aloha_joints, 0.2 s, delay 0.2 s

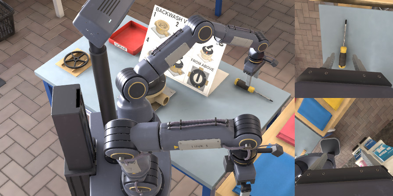R joints 8 -6 2 85 -20 98 -10, 329 -365 456, 0 0 -100, 0 -100 0, 110. L joints 16 60 -7 53 -15 62 -59, 611 393 78, 0 0 -100, -72 -69 0, 56. Torso joints 566. Base. Camera 67 -1025 1540, 3 68 -73, 99 -10 -5
[0.273, 1.041, -0.120, 0.924, -0.260, 1.078, -1.025, 0.51, 0.145, -0.112, 0.030, 1.486, -0.347, 1.717, -0.175, 1.00, 0.566, 0.000, 0.000, 0.000]

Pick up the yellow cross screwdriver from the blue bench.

[0.303, 1.135, -0.119, 0.893, -0.263, 1.008, -1.027, 0.51, 0.145, -0.113, 0.030, 1.486, -0.347, 1.717, -0.175, 1.00, 0.566, 0.000, 0.000, 0.000]
